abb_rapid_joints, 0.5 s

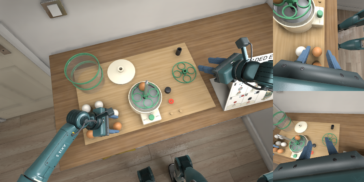R joints 118 61 -102 119 -102 58 43, 518 -198 1158, 67 26 -69, 36 -93 0, 44. L joints 96 60 -108 102 -61 63 -69, 436 206 958, -9 -49 -87, -98 18 0, 55. Torso joints 422. Base. Camera 293 134 1682, 35 -8 -93, -28 -96 -2
T_ROB_R: MoveAbsJ [117.7,61.3,-101.7,118.6,-101.6,58.3,42.7], vmax, fine, tool0;
T_ROB_R: g_MoveTo 44.2;
T_ROB_L: MoveAbsJ [95.8,59.7,-108.1,101.6,-61.0,63.1,-69.0], vmax, fine, tool0;
T_ROB_L: g_MoveTo 54.7;
Set_torso [421.5];
Set_base [0.0,0.0,0.0];

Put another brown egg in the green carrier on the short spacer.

T_ROB_L: MoveAbsJ [91.0,58.6,-109.0,100.1,-62.8,59.1,-71.2], vmax, fine, tool0;
